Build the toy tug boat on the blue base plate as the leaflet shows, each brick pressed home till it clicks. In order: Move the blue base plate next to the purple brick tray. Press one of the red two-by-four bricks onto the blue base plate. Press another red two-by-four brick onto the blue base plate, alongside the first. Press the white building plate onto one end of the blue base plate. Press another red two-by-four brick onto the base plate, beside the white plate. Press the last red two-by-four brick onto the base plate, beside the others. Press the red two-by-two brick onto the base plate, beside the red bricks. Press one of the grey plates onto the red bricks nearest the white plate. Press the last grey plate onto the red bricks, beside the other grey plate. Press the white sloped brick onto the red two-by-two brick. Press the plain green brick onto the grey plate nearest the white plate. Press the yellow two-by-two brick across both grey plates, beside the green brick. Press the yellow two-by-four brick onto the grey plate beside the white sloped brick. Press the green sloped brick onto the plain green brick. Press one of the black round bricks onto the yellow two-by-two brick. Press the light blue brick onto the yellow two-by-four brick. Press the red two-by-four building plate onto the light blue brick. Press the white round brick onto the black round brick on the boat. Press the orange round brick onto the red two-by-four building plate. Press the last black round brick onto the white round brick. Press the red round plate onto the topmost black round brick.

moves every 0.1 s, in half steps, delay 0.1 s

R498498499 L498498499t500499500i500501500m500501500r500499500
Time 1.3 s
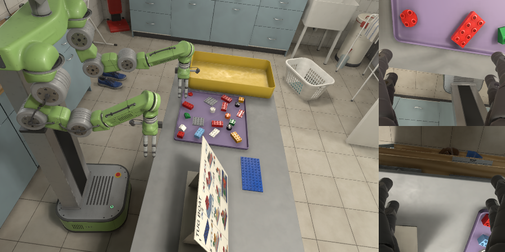C545 R479735449500600500497500600126t518426647i518574647m482574647r482426647e407700440 L513735557500600500503500400126t518574647i518426647m482426647r482574647e438687545

L486490513t500494500i500506500m500506500r500494500
L464478535501500498500t500488500i500512500m500512500r500488500
L444476558499500497500t500489500i500511500m500511500r500489500
L429484573499500497500t500491500i500505500m500505500r500495500
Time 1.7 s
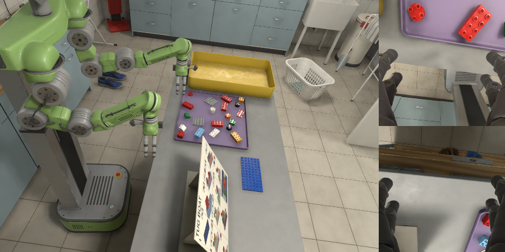C545 R479735449500600500497500600126t518426647i518574647m482574647r482426647e407700440 L509732562501600501503501400114t518565647i518435647m482435647r482565647e435687546

L424490579t500495502i500512502m500512502r500488502e451520523
R497500501e503500499 L424492579501500498500t500505500i500502500m500502500r500498500e456528521
L425494580501500498500t500502499i500501499m500501499r500499499e460528521
L425494580t500499499e463518521
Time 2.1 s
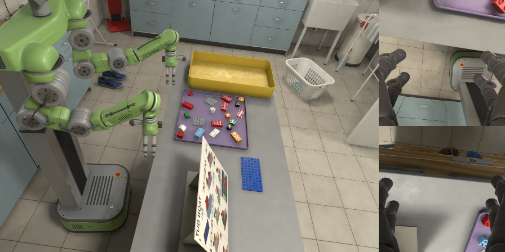C545 R479735449500600500497500600126t518426647i518574647m482574647r482426647e407700440 L493730579504600500503500400103t518562648i518443648m482443648r482557648e424691551

L424496581500500500500t500492501i500510501m500510501r500490501
L424494581501500498500t500480501i500529500m500529500r500471500
L423492580501500498500t500500499i500498500m500498500r500502500
L424492579501500498500
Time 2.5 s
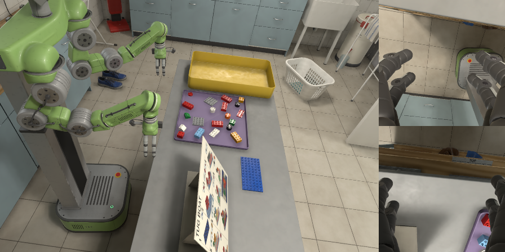C545 R479735449500600500497500600126t518426647i518574647m482574647r482426647e407700440 L477729597506600500503500400075t518549648i518458648m482458648r482542648e415694555

L424494579501500498500
Re502498501 L425494580e482506529
L425492580501500498500e484504532
L426492578e484502532
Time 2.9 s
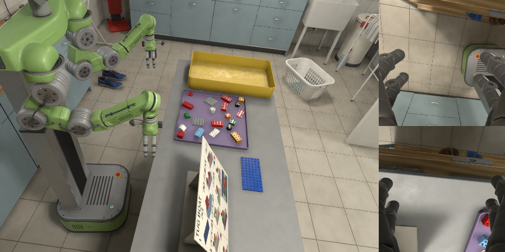C545 R479735449500600500497500600126t518426647i518574647m482574647r482426647e407700440 L461728615508600500503500400100t518558646i518442647m482442647r482558647e410694560

L425494577501500498500e481496533
L425492577e481492538
L425490577502498497500e484496544
L425492577e482492547
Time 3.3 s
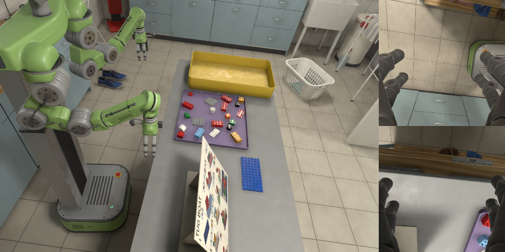C545 R479735449500600500497500600126t518426647i518574647m482574647r482426647e407700440 L445727632510600499503499400101t518559646i518442647m482442647r482558647e406693568

L424492579501500498500e481482546
L426492578502500497500e480474548
L426492578
L425492577504500497500
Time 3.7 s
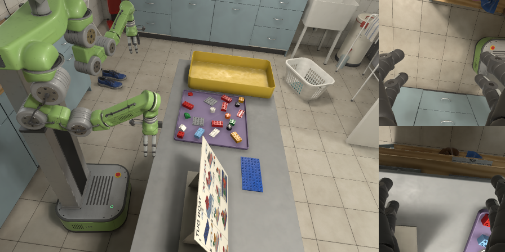C545 R479735449500600500497500600126t518426647i518574647m482574647r482426647e407700440 L429725650512599499503499400101t518559646i518442647m482442647r482558647e402689579

L428494574
L433498570
L448504551503500499500
L470510529
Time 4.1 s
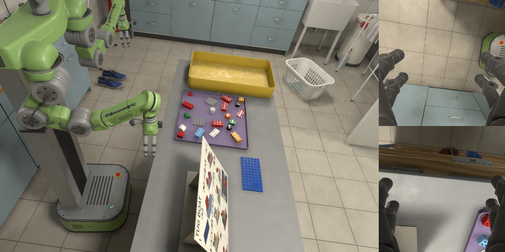C545 R479735449500600500497500600126t518426647i518574647m482574647r482426647e407700440 L414725666513599499503499400101t518559646i518442647m482442647r482558647e397685592

L488510509
L497502501
hold
L499498497
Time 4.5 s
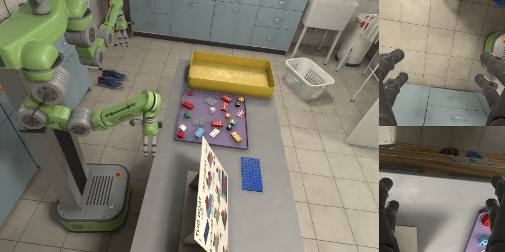C545 R479735449500600500497500600126t518426647i518574647m482574647r482426647e407700440 L412727669514599500503500400101t518559646i518442647m482442647r482558647e395686595

hold
hold
hold
L497496496
hold
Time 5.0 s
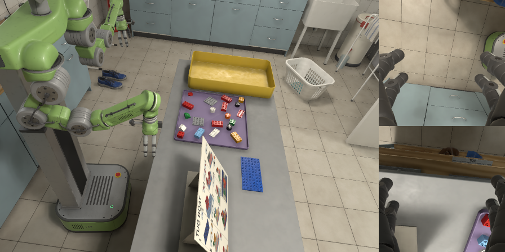C545 R479735449500600500497500600126t518426647i518574647m482574647r482426647e407700440 L412727669513599500503500400101t518559646i518442647m482442647r482558647e395686595

hold
hold
hold
B500501495
B501503487
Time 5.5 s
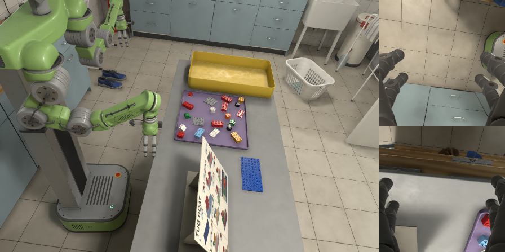C545 R479735449500600500497500600126t518426647i518574647m482574647r482426647e407700440 L412727669513599500503500400101t518559646i518442647m482442647r482558647e395686595

B501505479
B502507471
B503509463
B503511455
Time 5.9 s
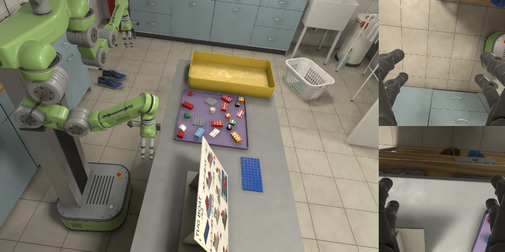C545 R476735445500600500503500600126t518426647i518574647m482574647r482426647e405700440 L423727668514599499497500400101t518559646i518442647m482442647r482558647e402686595

B503513448
B504514442
B505515436
B505516431
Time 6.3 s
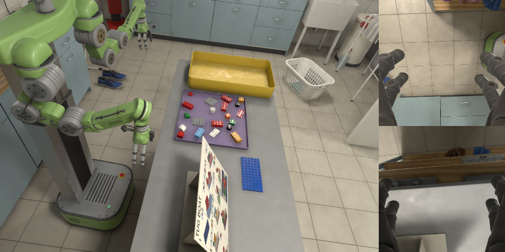C545 R470735434500600500518500598126t518426647i518574647m482574647r482426647e399700441 L451727663513599497481500402101t518559646i518442647m482442647r482558647e420686595

B506517427
B506518424
B506519421
B506520419
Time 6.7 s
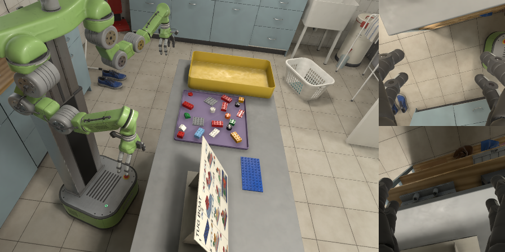C545 R459735421500600500539500592126t518426647i518574647m482574647r482426647e390700443 L490727649512599495460500408101t518559646i518442647m482442647r482558647e444686589

B506520418
B506519418
Le496488495 B506519419
B506519421
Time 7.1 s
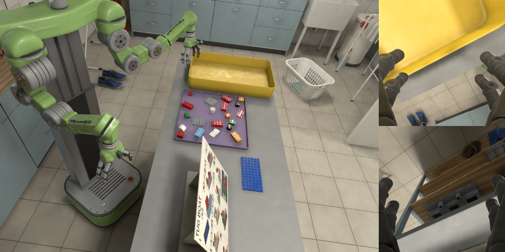C545 R443735410500600500561500579126t518426647i518574647m482574647r482426647e382700448 L529727623510599492439500421101t518559646i518442647m482442647r482558647e470686576

B506518423
B506517427
B505516431
B504515436
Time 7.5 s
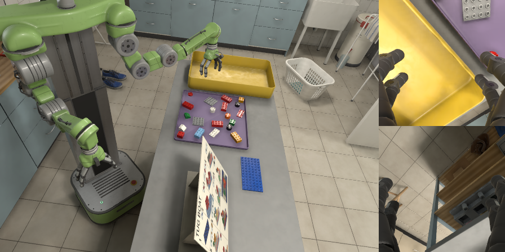C545 R425735403500600500578500563126t518426647i518574647m482574647r482426647e375700454 L559727590508599489422500437101t518559646i518442647m482442647r482558647e490685558

L496496500498500499500 B504514442
B504513448
B503511456
L497500501 B502509463
